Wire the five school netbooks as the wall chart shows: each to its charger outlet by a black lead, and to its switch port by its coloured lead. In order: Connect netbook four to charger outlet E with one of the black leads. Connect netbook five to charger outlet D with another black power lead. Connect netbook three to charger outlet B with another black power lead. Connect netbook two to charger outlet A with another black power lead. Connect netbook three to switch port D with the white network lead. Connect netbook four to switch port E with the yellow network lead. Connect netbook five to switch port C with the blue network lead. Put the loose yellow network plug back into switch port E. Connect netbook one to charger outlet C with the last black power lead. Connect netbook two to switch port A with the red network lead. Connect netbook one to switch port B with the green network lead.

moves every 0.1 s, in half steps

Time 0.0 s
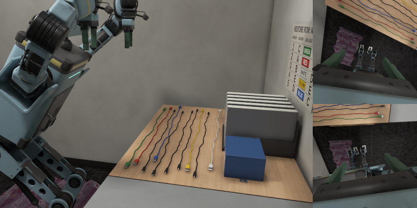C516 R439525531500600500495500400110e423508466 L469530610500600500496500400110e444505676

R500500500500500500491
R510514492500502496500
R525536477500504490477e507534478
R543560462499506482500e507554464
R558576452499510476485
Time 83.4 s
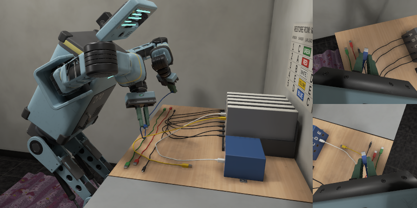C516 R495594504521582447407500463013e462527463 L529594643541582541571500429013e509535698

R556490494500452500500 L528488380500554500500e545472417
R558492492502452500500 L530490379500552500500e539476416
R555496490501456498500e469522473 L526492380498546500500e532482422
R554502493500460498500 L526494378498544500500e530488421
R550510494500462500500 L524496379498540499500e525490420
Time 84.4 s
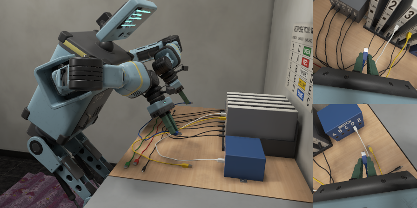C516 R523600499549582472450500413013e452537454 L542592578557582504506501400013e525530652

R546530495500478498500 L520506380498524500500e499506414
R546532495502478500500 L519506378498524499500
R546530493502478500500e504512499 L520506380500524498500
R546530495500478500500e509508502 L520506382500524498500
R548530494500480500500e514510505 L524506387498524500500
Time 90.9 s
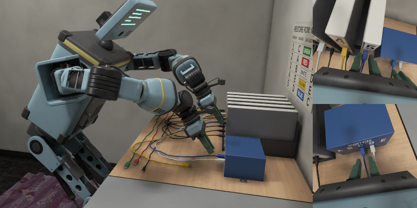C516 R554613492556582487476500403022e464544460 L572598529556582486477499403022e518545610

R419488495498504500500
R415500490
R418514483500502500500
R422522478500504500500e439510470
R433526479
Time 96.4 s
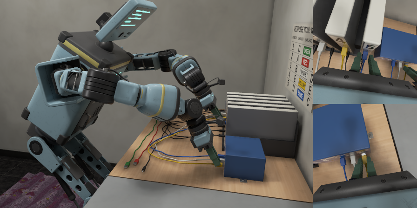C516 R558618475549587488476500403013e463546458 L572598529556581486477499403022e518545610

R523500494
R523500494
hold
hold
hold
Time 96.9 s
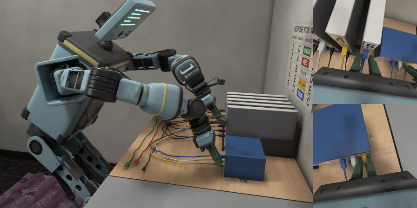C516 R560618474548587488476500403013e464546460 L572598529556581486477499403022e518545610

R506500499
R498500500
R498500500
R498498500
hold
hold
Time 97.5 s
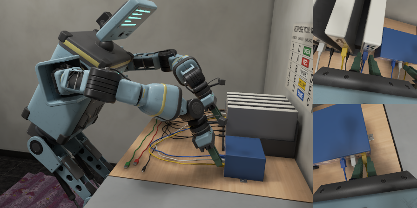C516 R560618474549586488476500403013e463546459 L573598529556582486477499403022e518545610

R498498500500500500510
R498498500500500500509
hold
hold
hold
hold
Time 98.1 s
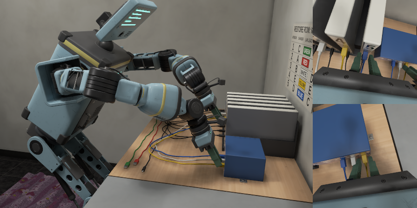C516 R559618474549586488476500403022e463546459 L572598529556582486477499403022e518545610

R483484504 L483484506500498500500
R463466507500502500500 L464468519500496500500
R439458511500510500500 L447460544500490500500
R425462514498518500500 L441466568500482500500
R423472513498524500500 L445476588500476500500
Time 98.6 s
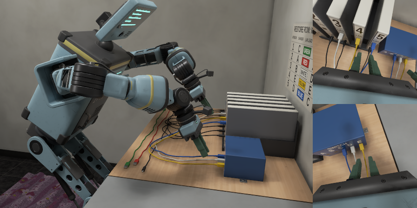C516 R545609477548586483468500405022e454541454 L561590540558581491486499401022e521537619

R426480510500530500497e463486484 L449486601502470501497
R434490508500534500500e475486492 L457498611502464501500
R440494507500538498500 L464506620502460501500
R445500503498542499500 L469516625500458502500
R451502504498542499500 L473518624500456502500
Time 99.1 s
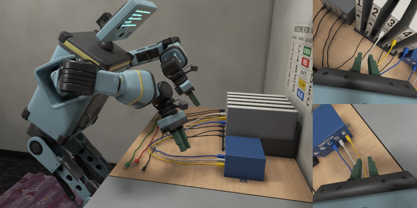C516 R529607479542585467438500422019e448539451 L550591571557582510520499402019e524531638

R451506504498542500500 L474522628502454501500
R451504504498542500500 L473520626502454501500e503500571
R451502504498542499500 L473520626502456501500e498496577
R450504504498544499500 L473522626500456502500e494498576
R450506504498542500500 L471522625500456502500e485484574
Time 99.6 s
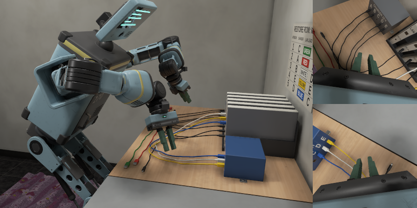C516 R515608480526584452412500452019e451538453 L543596604547582532557499418019e525531658

R451504504498542500500 L471520625502456500500e482486577
R450504504498542500500 L471520625502456500500e481504583
R452504506496542501500 L471520625500456502500e478518588
R452506506496542501500 L472526622500456502500e474524587
R454512505498544500500 L472536614500456502500e471526583
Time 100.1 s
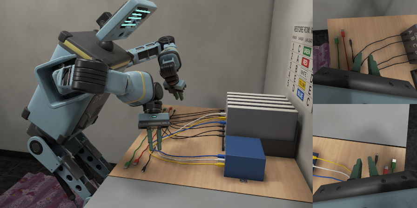C516 R502609482506582443401500490019e455539455 L535603637531582548585499447019e519532681

R458524504498544500500 L473552599500454502500
R464534503498542500500 L476564580502456500500
R472538503500534500500 L481566558502464500500
R482532502500526500500 L486554536500474500500
R490518500500514500500 L492532518500486500500
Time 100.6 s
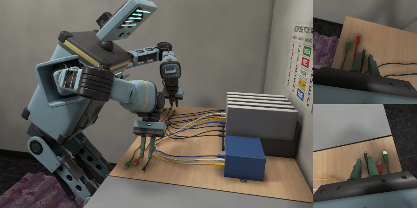C516 R494618483488582444402500522019e459544456 L530618654513582556597500477019e515542694

hold
hold
hold
hold
R497518488 L502518510500498500500
R494536477 L505536519500496500500
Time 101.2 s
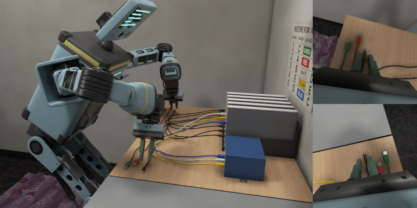C516 R494620481487582444402500522019e458545456 L530621656512582556598500479019e514544694

R495540479 L504540516
R500532490 L502532508
R500520498 L500520502
Re505494503
hold
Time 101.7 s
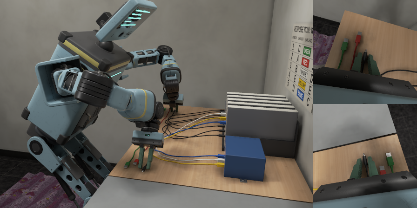C516 R493626479488582443402500522019e458548455 L531626657512582556598500480019e515548695

R500502500500500500481 L500502500498500500481
hold
L500502500500500500500
hold
hold
hold
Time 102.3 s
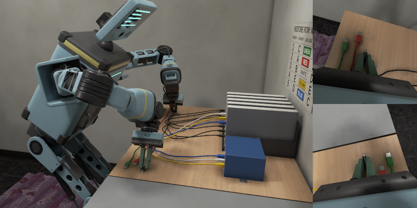C516 R493626479488582443402500522009e458547455 L531626657512582556598500480010e515548695

R498480500e500502500 L500480500e497484503
R493456504501500496500e482482492 L494456501e488472511
R468434512499500486500 L476434504499500494500
R448424523494500475500 L459422508499500488500
R470418528492496467500 L459416508499504486500
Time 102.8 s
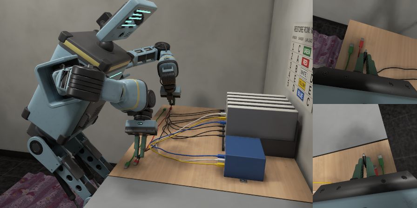C516 R487613482497582442403511521009e451543452 L526613658516582555598495479010e510542699

R508420531491490465500 L472418505497510488500
R549430548495474472500e524458523 L508428492498526490500e474468519
R573446571497458480500e546456536 L542444479498542492500e482472511
R574464585499450488500e554464542 L557464474499552496500e484484512
R562476594501446496500e551474541 L557478474500558498500e482498519
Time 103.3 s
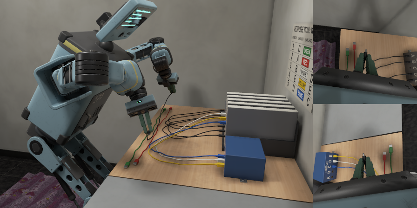C516 R499596497531577444406533493009e458533458 L530596655537581545587487452010e503535705

R551482597501442498500e545480542 L551484473500560500500
R543488599502442500500e540482537 L543486475500558500500e476526529
R533490601500444500500 L535490477500556500500
R532492603500448500500 L532494478500554500500
R547498600502452500500 L529500476498550500500e474532529
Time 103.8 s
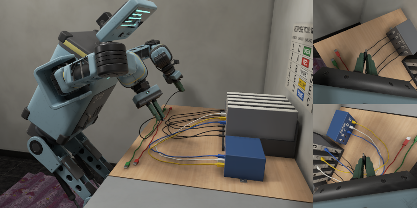C516 R511593524555576467422534448009e470528470 L541593648555581520550487415010e497540712

R569502594502456500500e542502543 L531506476498546500500
R579508594500460500500e545504551 L539514476500542498500
R581510595502464500500e546512554 L545518474500538498500
R579516596502468500500e547520558 L545526473500532500500
R576520592502472500500e544518563 L545530472500528500500
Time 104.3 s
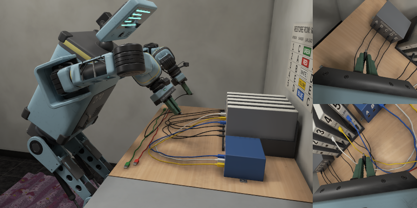C516 R531595550563577488445534424009e483530484 L552597641559581498516486402010e495545715

R576524592502474500500 L545534473500528500500
R576524592502476500500 L543534475498526500500
R577522594502476500500 L543534475498526500500
R577524594500476500500 L543534473500526500500
R576524590500476500500 L543534473500524500500
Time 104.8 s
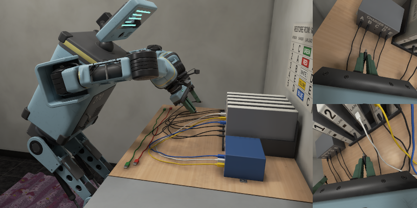C516 R551601576564577503464533413009e493538504 L564606634557581484491486401010e500547711

R576526584502478500500 L545534474500522500500
R577530563501482498500 L552536477500518500500e530504472
R577532537501488498500 L558536477498514500500e535502465
R570532509502494500500 L559534481e535502465
R562532491 L556530484
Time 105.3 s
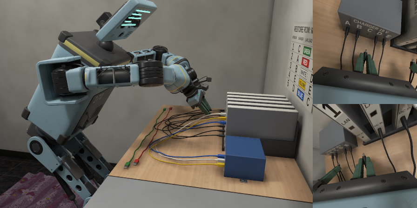C516 R571609590563577513477534409009e498548519 L578615628553581475476486404010e509548703

R552524485 L549522488
R544516485 L541514490
R524508490 L523506494
hold
R501500498
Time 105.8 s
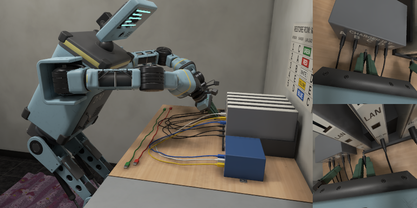C516 R580612588563577513477534409009e499552522 L587619626553581475477486404010e513550697

hold
hold
hold
R510500498 L512500497
R519500495500498500500 L521498495
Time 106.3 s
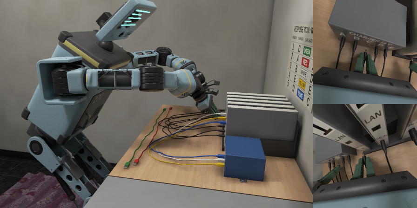C516 R581612587563577513478534409009e499553523 L589619625553581475477486404010e514550696

R521500495 L519500495500498500500
R517500496 L516500496
R514498497 L514500497
R512500497 L512500497
hold
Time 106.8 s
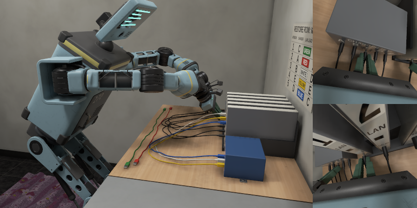C516 R585613586562577514478534409009e499554525 L592619625553581476478486404010e516550694

R506498499
L504500499
hold
R506498499
R512498497 L510498498
R517498496 L517498494
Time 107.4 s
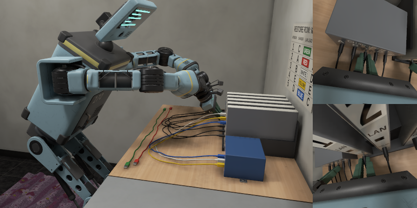C516 R585613586562578514478534408009e499555525 L593619625553581476478486404010e516550693

R523498494 L523500492
R527500493 L525500492
R525500494
L515498494
hold
hold
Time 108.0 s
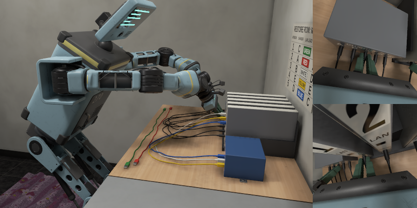C516 R587613586561578514478534408009e499556527 L594619624552582476478486403010e517550691

R508500498 L505498497
R498500500 L498498499
R496498501 L498498499
L498498499
hold
hold
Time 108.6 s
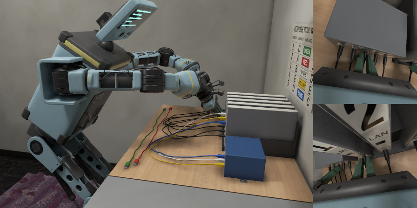C516 R587613586562577514478534409009e499555526 L594619624553581476478486404010e516550692

R498498499500500500510 L498498499500502500510
L498498499500502500509
hold
R500500500
hold
hold
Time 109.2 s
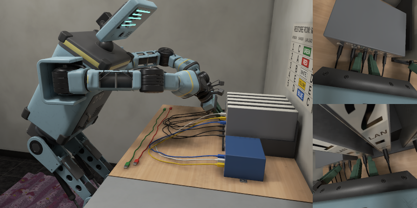C516 R586612586562577514478534409019e499555525 L594619624553581475477486404019e516550693

hold
R479486499500502500500 L483484508500498500500
R457470500500504500503 L463468517500496500503
R431460505500512500500 L442460525500488500500
R413462507498522500500e493442481 L430462532500478500503e464482546
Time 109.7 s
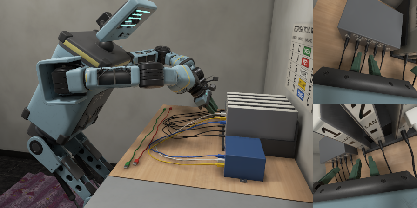C516 R575606587563577510472534410022e498549520 L585612628555581479483486402023e512548699

R404472487496530501500 L425470539502470500500e463484542
R403484456495536503500 L426480543502464500500e467488535
R406496428493540506500 L434492541502462501500e477500524
R414502412491540506500 L444496539504462501500e485502516
R418510403491540506500 L447502538504462501500e492502508
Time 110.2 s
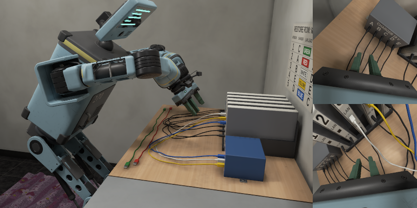C516 R551603571561578485443529423022e495537512 L567608639559581499516488402023e504546707

R420510400491540506500 L449502535504462501500e496496501
R419510398492540508500e484488452 L449502535505462503500e498498500
R419508398492540510500e482486451 L449502535505462503500
R422506400494540508500e479486449 L451500535504462501500
R420512400494540510500 L449504535505462503500
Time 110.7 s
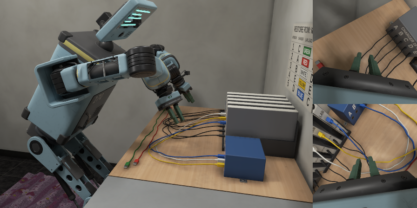C516 R529605545546580461418521447022e490533498 L553609648554581522549491413023e503546708

R420508400494542510500 L447502536503460503500
R420508400494542510500 L447502536503460503500
R419510398497540511500 L449502535503462503500
R420510400497540511500e459500434 L449502535503464503500
R418510401497542511500 L447504536505462503500
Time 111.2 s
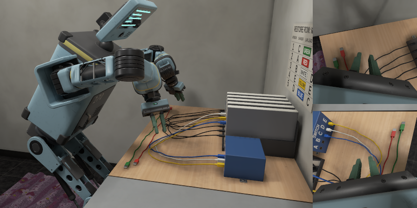C516 R507608518522581446403513480022e481533481 L539609658540582541576495436023e502547709

R419512405497542511500 L449506535503460503500
R423524412499544513500 L450518531503458503500e502506500
R427536421499548515500 L450532531503454505500e506506492
R442542440499544515500 L459540525503458505500
R459538461500536510500 L471538517501466504500
